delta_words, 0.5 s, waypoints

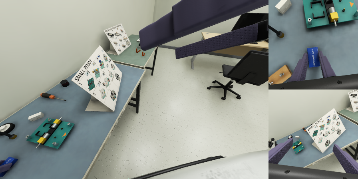R 66 63 169, -73 50 47, 67 40 62, 128. L -557 495 33, 10 90 42, 97 0 -23, 33. Base. Camera 1371, 0 72 70, 100 0 0

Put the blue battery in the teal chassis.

L right 7 up 46 away 14 close 33 B500500500
